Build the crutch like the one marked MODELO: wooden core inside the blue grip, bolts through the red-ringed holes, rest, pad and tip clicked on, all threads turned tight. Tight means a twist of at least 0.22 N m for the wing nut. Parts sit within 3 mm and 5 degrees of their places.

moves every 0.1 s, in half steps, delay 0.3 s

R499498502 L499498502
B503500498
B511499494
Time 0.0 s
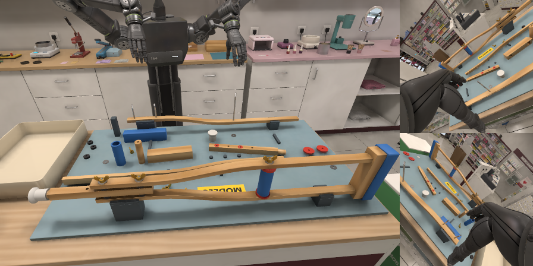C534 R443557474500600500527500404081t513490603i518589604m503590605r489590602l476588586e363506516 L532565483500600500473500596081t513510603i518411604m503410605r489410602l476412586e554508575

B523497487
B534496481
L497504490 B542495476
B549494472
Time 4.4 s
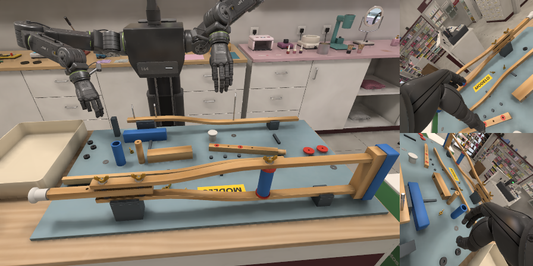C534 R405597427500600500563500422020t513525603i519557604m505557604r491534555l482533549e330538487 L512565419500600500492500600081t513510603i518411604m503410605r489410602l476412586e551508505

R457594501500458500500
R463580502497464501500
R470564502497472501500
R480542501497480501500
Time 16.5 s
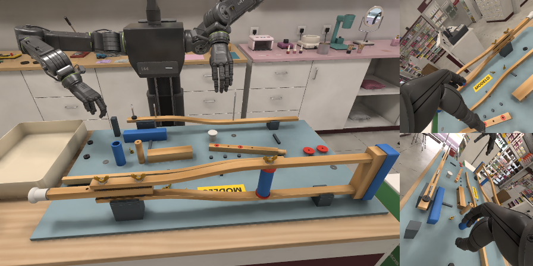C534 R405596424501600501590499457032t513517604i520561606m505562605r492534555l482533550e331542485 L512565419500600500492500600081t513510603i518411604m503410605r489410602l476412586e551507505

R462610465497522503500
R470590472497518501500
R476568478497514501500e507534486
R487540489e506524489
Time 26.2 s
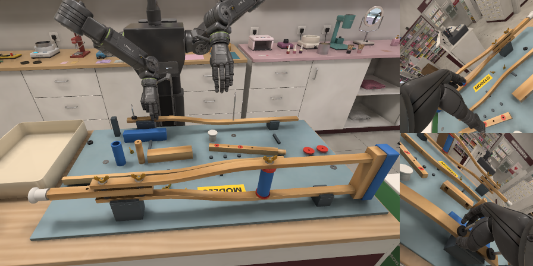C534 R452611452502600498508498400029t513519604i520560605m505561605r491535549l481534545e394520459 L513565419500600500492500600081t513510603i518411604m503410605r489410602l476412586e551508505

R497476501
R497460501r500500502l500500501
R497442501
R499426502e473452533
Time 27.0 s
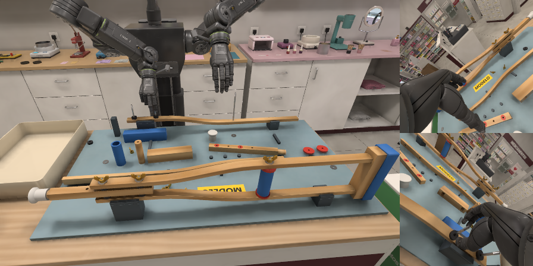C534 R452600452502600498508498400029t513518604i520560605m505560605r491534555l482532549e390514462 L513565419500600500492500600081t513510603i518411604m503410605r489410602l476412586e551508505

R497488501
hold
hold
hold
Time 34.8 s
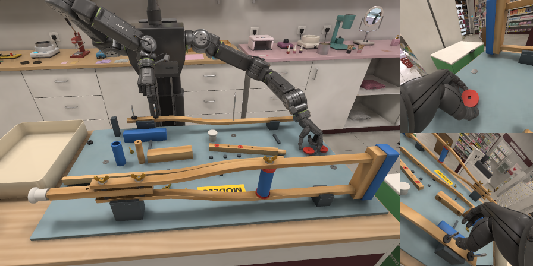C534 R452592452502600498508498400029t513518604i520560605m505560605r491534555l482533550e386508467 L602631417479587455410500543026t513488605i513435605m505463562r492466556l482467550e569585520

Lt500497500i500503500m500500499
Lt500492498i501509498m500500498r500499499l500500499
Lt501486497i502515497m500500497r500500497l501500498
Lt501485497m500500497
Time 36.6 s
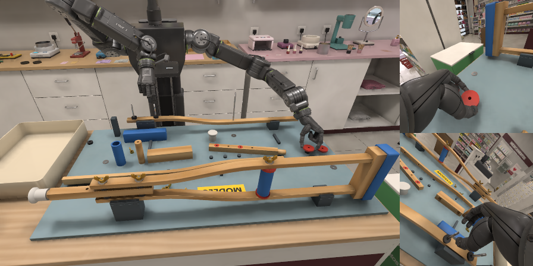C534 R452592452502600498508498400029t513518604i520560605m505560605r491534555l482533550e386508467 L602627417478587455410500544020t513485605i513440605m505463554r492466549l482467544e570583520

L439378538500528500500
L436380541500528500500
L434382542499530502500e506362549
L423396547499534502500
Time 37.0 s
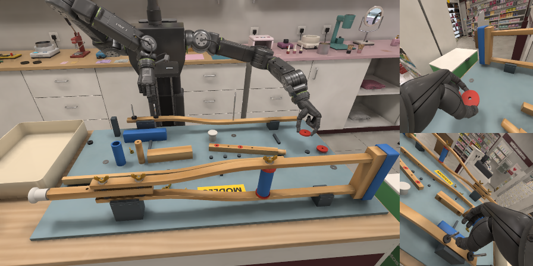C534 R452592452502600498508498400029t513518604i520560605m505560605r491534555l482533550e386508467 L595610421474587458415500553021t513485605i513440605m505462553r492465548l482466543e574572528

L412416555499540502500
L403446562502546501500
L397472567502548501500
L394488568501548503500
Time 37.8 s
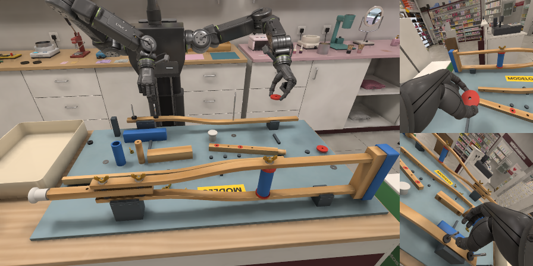C534 R452592452502600498508498400029t513518604i520560605m505560605r491534555l482533550e386508467 L567584439459587473445500584021t513485605i513440605m505462553r491465547l482465543e572534545

L400498559502546501500
L413498551500540500500
L430498540500532500500
L452498527499522502500
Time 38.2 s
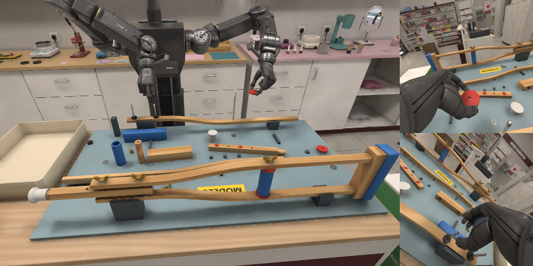C534 R452592452502600498508498400029t513518604i520560605m505560605r491534555l482533550e386508467 L550584450452587485471500596021t513485605i513440605m505462553r491465547l482465543e570533553

L473498516
hold
hold
hold
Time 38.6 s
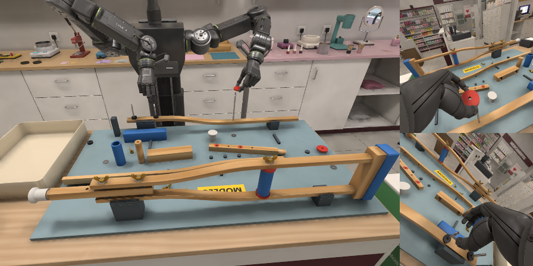C534 R452592452502600498508498400029t513518604i520560605m505560605r491534555l482533550e386508467 L537584458451587495490500600021t513485605i513440605m505462553r491465547l482465543e570534556

L496508501
L494518500
L494520500
L496516501
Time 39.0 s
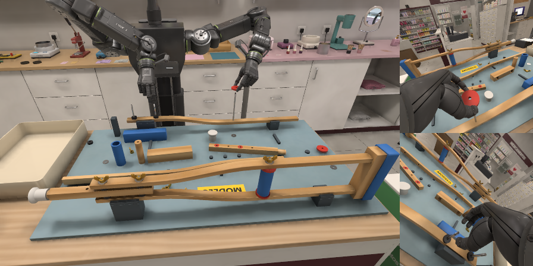C534 R452592452502600498508498400029t513518604i520560605m505560605r491534555l482533550e386508467 L536584459450586496492500600021t513485605i513440605m505462553r491465547l482465543e570534556

L498512499
L497516501
L497526501
L497540503
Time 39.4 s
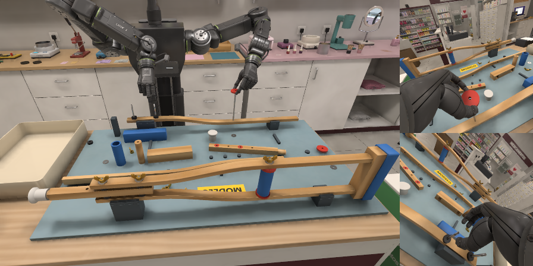C534 R452592452502600498508498400029t513518604i520560605m505560605r491534555l482533550e386508467 L536588458450586496492500600021t513485605i513440605m505462553r491465547l482465543e570535555

L499558502
L499574502
L499582502
L497586503
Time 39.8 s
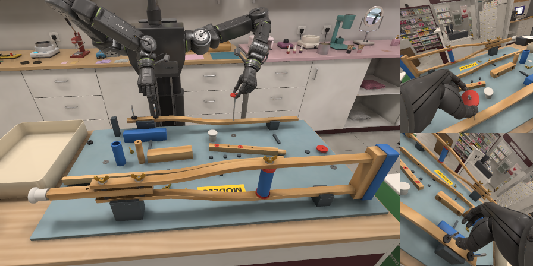C534 R452592452502600498508498400029t513518604i520560605m505560605r491534555l482533550e386508467 L535593458450586496492500600021t513485605i513440605m505462553r491465547l482465543e571535554

L497584503
L497580503
L499566502501500498500
L499550502
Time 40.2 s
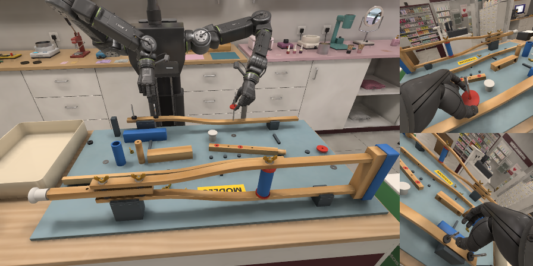C534 R452592452502600498508498400029t513518604i520560605m505560605r491534555l482533550e386508467 L536607458449586496492500600021t513485605i513440605m505462553r491465547l482465543e573539550

L499534502
L499522504
L497510501
L497504503
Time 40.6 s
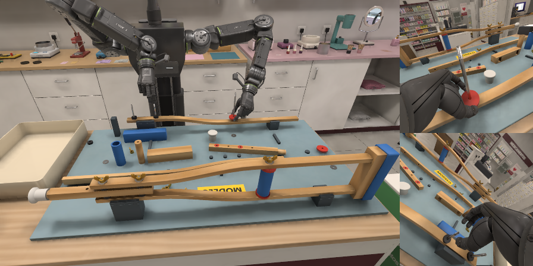C534 R452592452502600498508498400029t513518604i520560605m505560605r491534555l482533550e386508467 L536618458450586496493500600021t513485605i513440605m505462553r491465547l482465543e574543545

L497500501
hold
hold
hold
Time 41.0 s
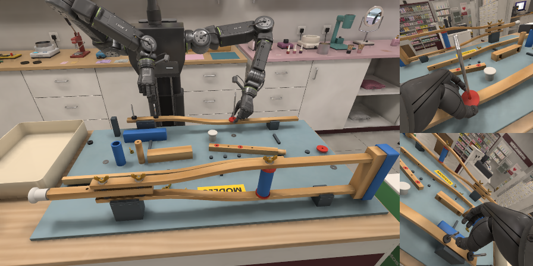C534 R452592452502600498508498400029t513518604i520560605m505560605r491534555l482533550e386508467 L535621458450587496492500600021t513485605i513440605m505462553r491465547l482465543e575545544

hold
hold
L497500501
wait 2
Lt502488498i501511498r500499500
Lt500496500i500504500
Lt500501500i500499500r500501500
Lt499501500i500499500r500501500
Lt499502500i500498500
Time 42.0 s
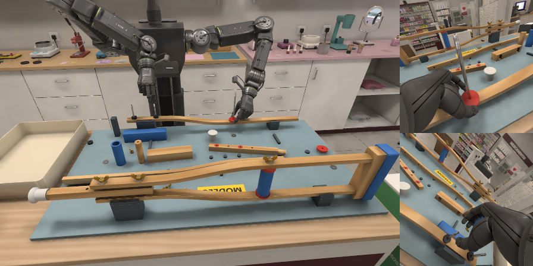C534 R452592452502600498508498400029t513518604i520560605m505560605r491534555l482533550e386508467 L536621458450587496492500600021t514485605i513440605m505462553r491465547l482465543e575545544

Lt499502500i500498500
Lt500505500i500494500m500500501r500500501l500501501
Lt500505500i500493500m500501505l500501503
Lt500503500m500500505r500501505
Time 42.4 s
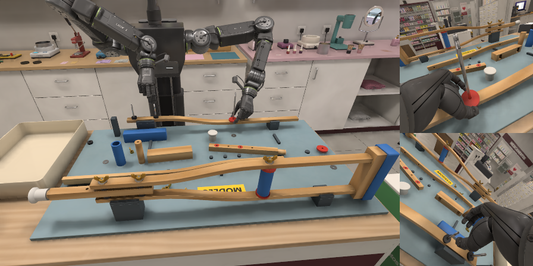C534 R452592452502600498508498400029t513518604i520560605m505560605r491534555l482533550e386508467 L536621458450587496492500600024t514487605i513438605m505462553r491465548l482465543e575545544

Lm500500505r500501504l501502503
Lm500500505l501502503
L497492501r500500502
L497482501
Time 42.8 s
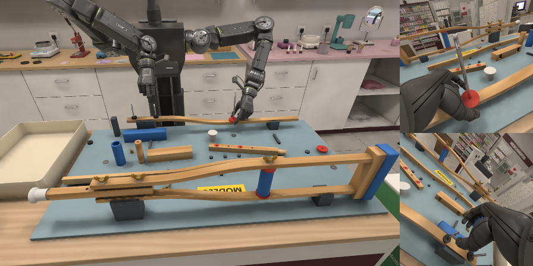C534 R452592452502600498508498400029t513518604i520560605m505560605r491534555l482533550e386508467 L536621458450587496492500600032t513491605i513431605m505463557r491466549l481466545e575545544

L497470501r500500502l500500501
L499456504
L499436504r500500502
L497418501l500499501
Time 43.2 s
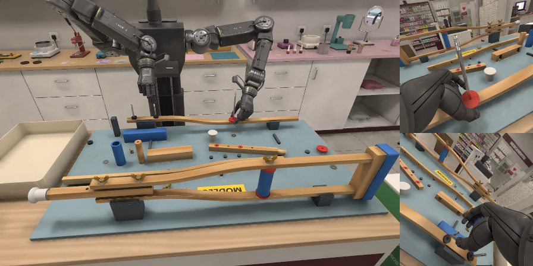C534 R452592452502600498508498400029t513518604i520560605m505560605r491534555l482533550e386508467 L536620458450587496492500600032t513492605i513431605m505463562r492466553l482468548e575545544

L497398501
L497388501
L497390503
L495400502
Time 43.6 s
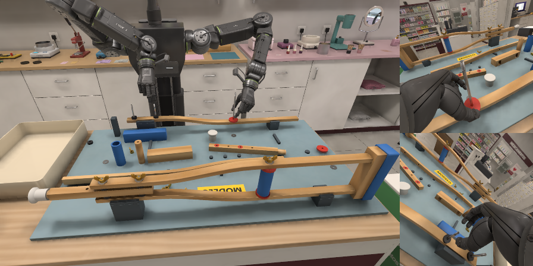C534 R452592452502600498508498400029t513518604i520560605m505560605r491534555l482533550e386508467 L536610458450587496492500600032t513492605i513431605m505463562r492466555l482468549e573540548

L497420501
L497438501
L497464501
L497482501
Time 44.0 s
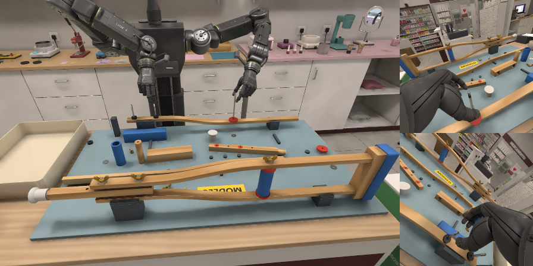C534 R452592452502600498508498400029t513518604i520560605m505560605r491534555l482533550e386508467 L536592458450587496492500600032t513492605i513431605m505463562r492466555l482467550e571535554

hold
hold
hold
R494492481t500497500i500504500m501503500
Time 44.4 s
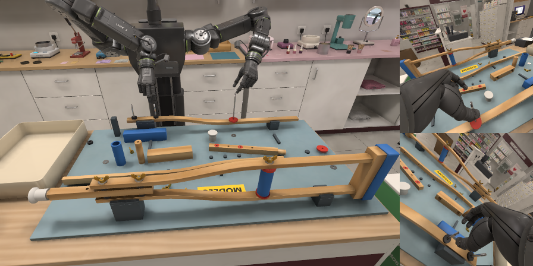C534 R452592452502600498508498400029t513518604i520560605m505560605r491534555l482533550e386508467 L536585458450587496492500600032t513492605i513431605m505463562r492466555l482467550e570534555

R490484456
R486480422t500497500
R484478398500500500500m500501500e467512497
R481484378501500503500e474520490
R480492369e482526485
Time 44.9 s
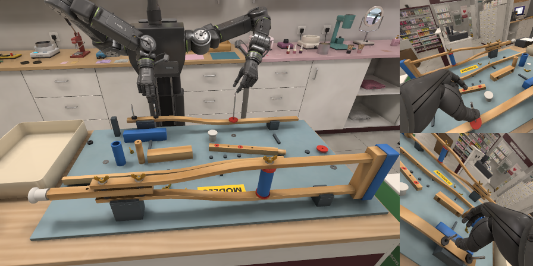C534 R452591449502600498508498400034t513517604i520563605m505562605r491534555l482533550e384508467 L536584458450587496492500600032t513492605i513431605m505463562r492466555l482467550e570535555

R478514368e492540474
R480534374500500500500e503550467
R480558391
R483574411499500502500
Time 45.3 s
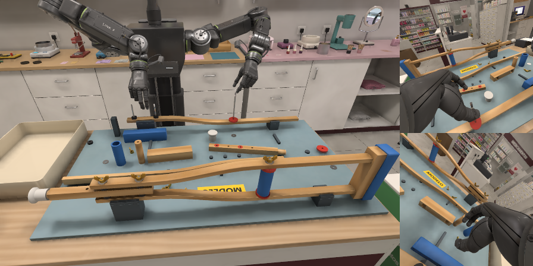C534 R449589430501600500508500400036t513515604i520564605m506563605r491534555l482533550e379512465 L536584458450587496492500600032t513492605i513431605m505463562r492466555l482467550e570534555

R489572436e510564465
R492558457e504560472
R496534477e498542482
Re497524490
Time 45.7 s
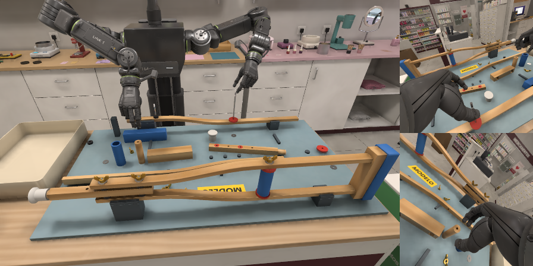C534 R446597410500600501508501400036t513515604i520564605m506563605r491534555l482533550e380521460 L536585458450587496492500600032t513492605i513431605m505463562r492466555l482467550e570534556

hold
hold
hold
R499516502
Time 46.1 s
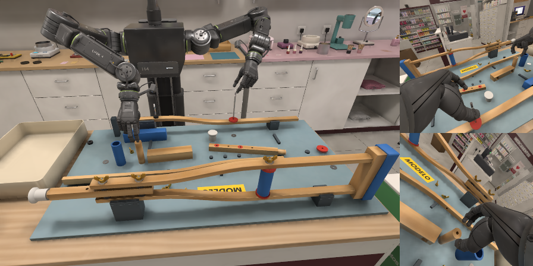C534 R445604404499600500508500400036t513515604i520564605m506563605r491534555l482533550e380528456 L536584458450587496492500600032t513492605i513431605m505463562r492466555l482467550e570534556

R499532502501500498500
R499538502
R499534502
R497526503
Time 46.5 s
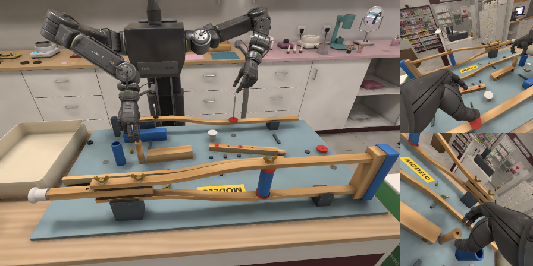C534 R445605404500600500508500400036t513515604i520564605m506563605r491534555l482533550e380529456 L536584458450587496492500600032t513492605i513431605m505463562r492466555l482467550e570534556

R497522503
R497514503
hold
R497502501
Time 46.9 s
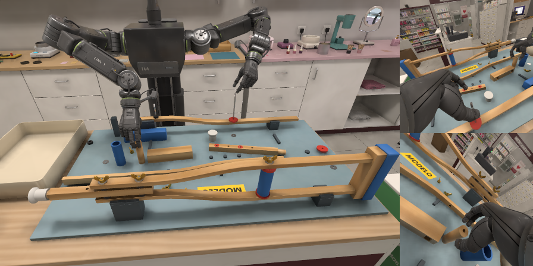C534 R446611404500600501508500400036t513515604i520564605m506563605r491534555l482533550e381533454 L536584458450587496492500600032t513492605i513431605m505463562r492466555l482467550e570534556

Rt500503500i500498500m500498500
Rt500508500i500492500m500492500
Rt500511500i500488500m500489500
Rt500503500i500499500m500499500
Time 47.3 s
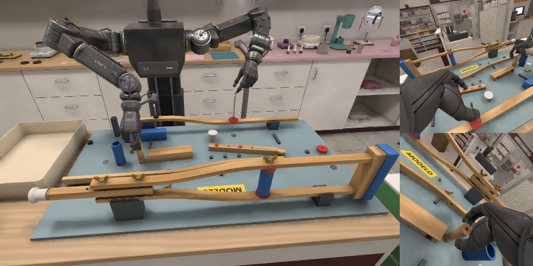C534 R445613405500600500508500400036t513515604i520564605m506563605r491534555l482533550e381534454 L536584458450587496492500600032t513492605i513431605m505463562r492466555l482467550e570534556

Rt501509498i499497499m500497499r500500498l501500498
Rt501515495i499494498m499494497
Rt501517495i499491498m499491497r500500497
Rl501500498
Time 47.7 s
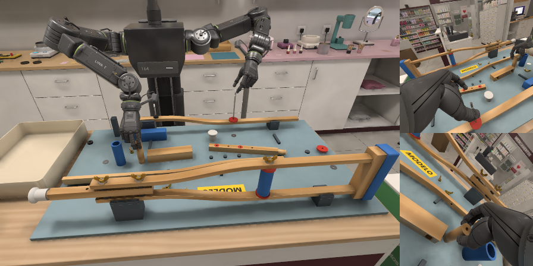C534 R445613404500600500508500400020t513523605i520555605m506556605r491534555l482533550e381534454 L536584458450587496492500600032t513492605i513431605m505463562r492466555l482467550e570534556

Rm500492497r500500498
Rt501509498i499495499m500494499r500500498l500500498
Rr500500498l500500498
Rm500494498r500500498
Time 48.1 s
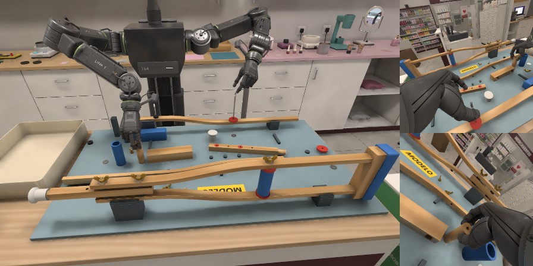C534 R445613404500600500508500400016t513526604i520555605m505556605r491534553l482533548e381534454 L536584458450587496492500600032t513492605i513431605m505463562r492466555l482467550e570534556

Rt501510497r500500498l500501498
R497490501
R497472501i500496499m500495498r500501498l500501498
R497450501e498470510
R499434502e496460516
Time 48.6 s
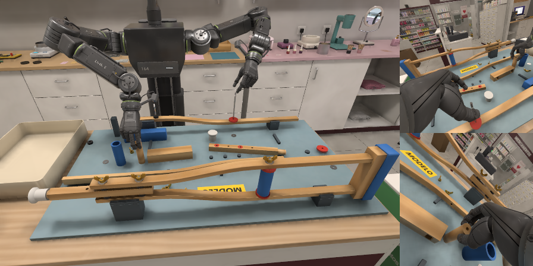C534 R445613404500600500508500400017t513525604i520554605m505555605r492534550l482534545e381534454 L536584458450587496492500600032t513492605i513431605m505463562r492466555l482467550e570534556

R499430504
R499438504t500510497r500501499l500501499
R499454504
R497476501
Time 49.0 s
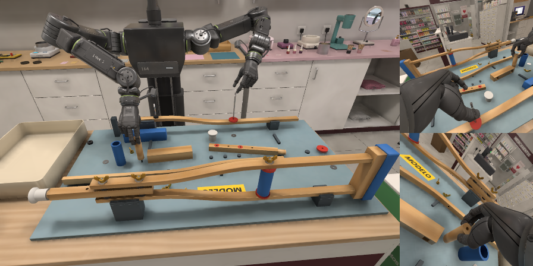C534 R445607404500600500508500400017t513526604i520554605m505555605r492535548l482534543e380530455 L536584458450587496492500600032t513492605i513431605m505463562r492466555l482467550e570534556

hold
hold
hold
hold
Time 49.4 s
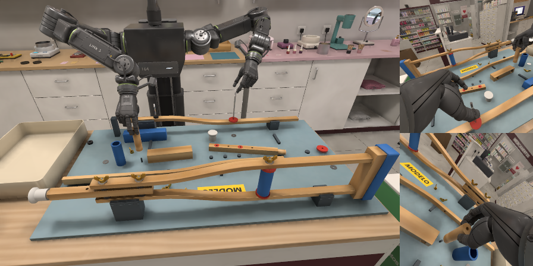C534 R445598405500600500508500400017t513526604i520554605m505555605r492535547l481535542e379526457 L536584458450587496492500600032t513492605i513431605m505463562r492466555l482467550e570535556

B500504500
B501515499
B501529499
B502538499
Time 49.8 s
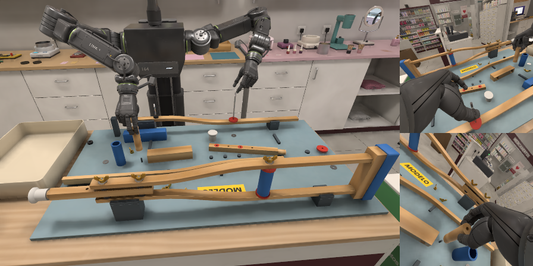C534 R445598404500600500508500400017t512526604i520554605m505555605r492535547l481535542e379526458 L536584458450587496492500600032t513492605i513431605m505463562r492466555l482467550e570535556

B502537499
B501527499
hold
hold
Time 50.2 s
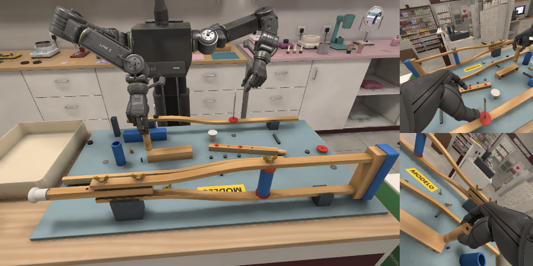C534 R457598405500600500508500400017t512526604i520554605m505555605r492535547l481535542e388526458 L547584458450587496493500600032t513492605i513431605m505463562r492466555l482467550e580535556

hold
hold
hold
hold
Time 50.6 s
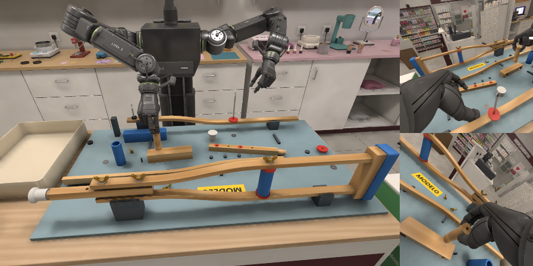C534 R461598405500600500507500400017t512526604i520554605m505555605r492535547l481535542e394526459 L551584458450587497493500600032t513492605i513431605m505463562r492466555l482467550e587534556

hold
hold
hold
Rt502510497i499496499r500501500
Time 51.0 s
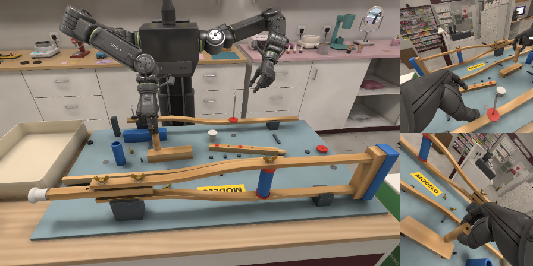C534 R462598405500600501507501400017t512526604i520554605m505555605r492535547l481535542e395526458 L552585458450586497493500600032t513492605i513431605m505463562r492466555l482467550e587535556

hold
hold
R511480510500494500500 L511494498499506496500
R522460521500486500500 L522490491497514490500
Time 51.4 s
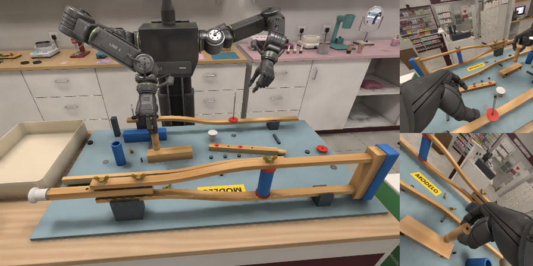C534 R461598405500600500507500400017t513526604i520555605m505555605r492536547l481535542e395526458 L551584458450587497493500600032t513492605i513431605m505463562r492466555l482467550e587535556

R539432533500478500500 L538484482495522485500
R554414545500472500500 L553480477492530480500
R564400551500466500500e514456520 L563476474492534476500
R569394555500462500500t500511497i499495499e518454521 L570476472492538474500
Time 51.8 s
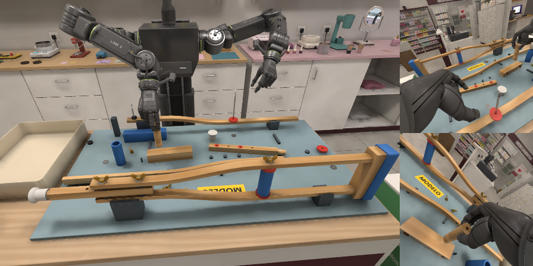C534 R464595407500600501512501401017t513526604i520555605m505555605r492536547l481535542e395525459 L554584457453588498497501600032t513492605i513431605m505463562r492466555l482467550e587536555

R574394559501460498500t500513496i499494498m500493497e523460519 L570474470491538473500
R577400562501458498500t501514495i499493497e529468515 L570476470491540473500
R584424567501456498500t501515495m500492497 L570474470491538473500
R584448567500454500500i499493498 L568476472492538474500
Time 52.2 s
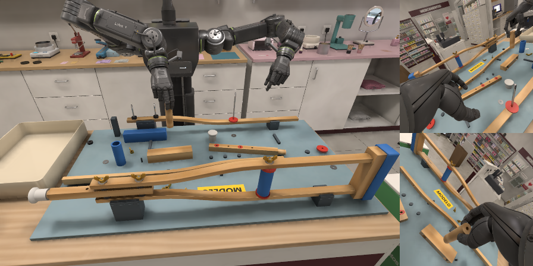C534 R475578415500600500531500405017t513526604i520555605m505555605r492536547l481535542e397518462 L566580452465594502518504598032t513492605i513431605m505463562r492466555l482467550e590542549

R572474558500460500500 L555480477493530478500
R556488544501470498500 L540486483495524483500
R543496535501476498500 L530488488497518486500
R535498532501480498500t501509497i499496499m500495498 L525488490496516488500
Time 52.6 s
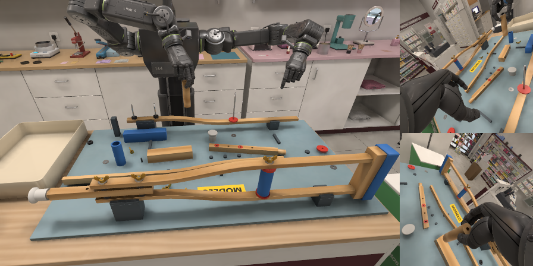C534 R490566426500600500554500416016t513526604i520554605m505555605r492536547l481535542e402513464 L579576447480598504540505591032t513492605i513431605m505463562r492466555l482467550e592550539

R535500532500480500500e518508496 L525488490496516488500e499504468
R536500530500480500500e527504497 L523490489495514490500e499488474
R536500530500480500500e529504498 L523490489497514490500e497474480
R536498530500480500500e527506497 L522488491497514490500e498468482
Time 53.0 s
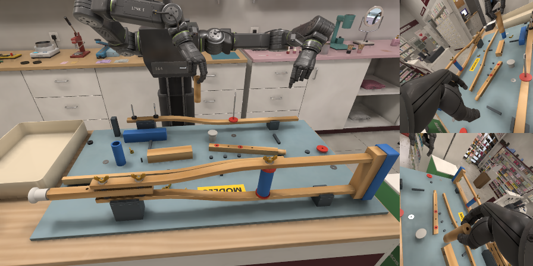C534 R498565431500600500566500425017t513526604i520554605m506555605r492536547l481535542e407514463 L585575444488599503551504586032t513492605i513431605m505463562r492466555l482467550e593556531

R533498531501480498500e527508497 L522488493497512490500e497468484
R537498533501478498500 L524488494497512490500e495468485
R553498543501472498500 L524488494497512490500e494464481
R572500558500462500500 L525490494496512488500e495464485
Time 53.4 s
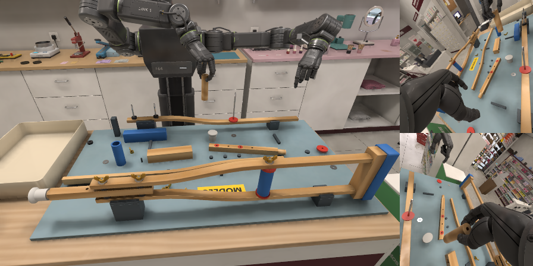C534 R504565436499600500575501433017t513525604i519554605m506555605r492536547l481535542e411515462 L589574442493600502558502581032t513492605i513431605m505463562r492466555l482467550e592553528

R588500568500454500500 L518492496
R593500572500452500500e580542491 L511494500498504495500
R587498570501452498500t500512497i499495499m500494498
R579498565501456498500t501514496i499494499m499493498
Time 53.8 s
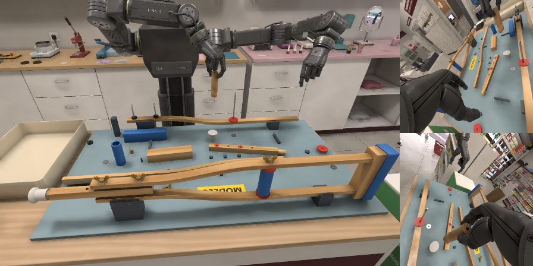C534 R514565443499600501585501448017t513525604i519554605m506555605r492536547l481535542e418516462 L594572440499600500564500577032t513492605i513431605m505463562r492466555l482467550e591547525

R564498553501464498500t501515495i499493498m499492497
R547498541499474497500
R527500525t500509497i500496498m500494497
R512498513499494497500m500494498
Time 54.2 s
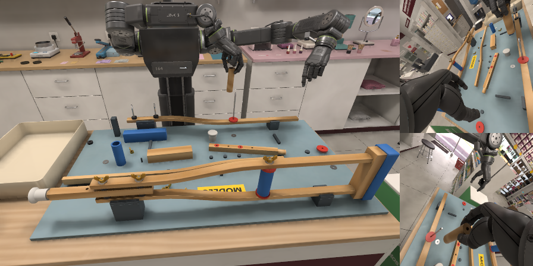C534 R530565455499600501596501473016t513526604i519555605m505555605r492536547l481535542e430523461 L595572440500600500565500576032t513492605i513431605m505463562r492466555l482467550e591546525

R501498504500498500500m500495498
Rt501510497i499496499
hold
hold
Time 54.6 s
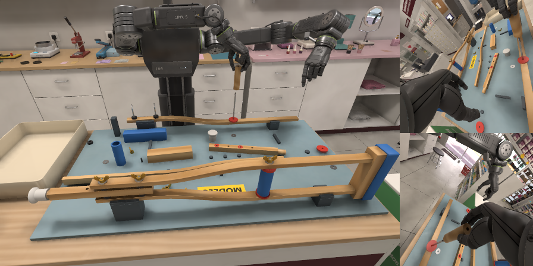C534 R535565458500600500598500482017t512525604i520554604m505555605r492536547l481535542e437526462 L595572440500600500565500576032t513492605i513431605m505463562r492466555l482467550e591546525

R497510503498500499500
R494518504496500501500
R494522504
R494516504
